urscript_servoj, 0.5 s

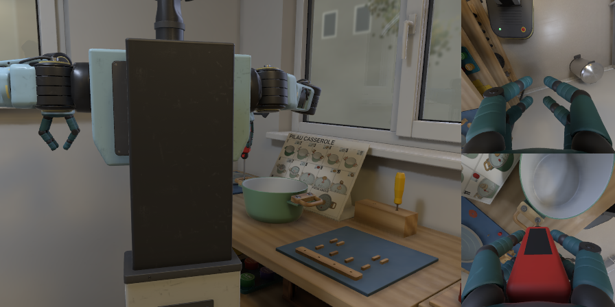R joints 81 50 -72 75 -98 99 51, 556 -329 254, 0 1 -100, -89 46 0, 35, tips 18 -26 130, 19 25 130, -19 25 131, -19 -26 131. L joints 86 80 -73 131 -82 100 143, 356 280 291, 0 0 -100, -1 100 0, 16, tips 19 16 131, 19 -16 131, -19 -16 131, -19 16 131. Torso joints 742. Base. Camera -795 90 446, 95 -26 -16, -26 -97 1
servoj([1.4200, 0.8676, -1.2532, 1.3167, -1.7132, 1.7359, 0.8943]) # right
rq_move(175) # right
set_thumb([0.018, -0.026, 0.130]) # right
set_index([0.019, 0.025, 0.130]) # right
set_middle([-0.019, 0.025, 0.131]) # right
set_ring([-0.019, -0.026, 0.131]) # right
servoj([1.5086, 1.3876, -1.2768, 2.2918, -1.4257, 1.7469, 2.4938]) # left
rq_move(218) # left
set_thumb([0.019, 0.016, 0.131]) # left
set_index([0.019, -0.016, 0.131]) # left
set_middle([-0.019, -0.016, 0.131]) # left
set_ring([-0.019, 0.016, 0.131]) # left
set_torso([0.742])
set_base([0.000, 0.000, 0.0000])

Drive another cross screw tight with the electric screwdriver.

servoj([1.4297, 0.8653, -1.2485, 1.3117, -1.7079, 1.7488, 0.8940]) # right
rq_move(209) # right
set_thumb([0.019, -0.003, 0.122]) # right
set_index([0.018, -0.011, 0.111]) # right
set_middle([-0.020, -0.008, 0.116]) # right
set_ring([-0.020, 0.009, 0.114]) # right
servoj([1.5080, 1.3884, -1.2773, 2.2928, -1.4272, 1.7456, 2.4936]) # left
rq_move(219) # left
set_thumb([0.019, 0.016, 0.132]) # left
set_index([0.019, -0.017, 0.131]) # left
set_base([0.000, 0.000, 0.0002])
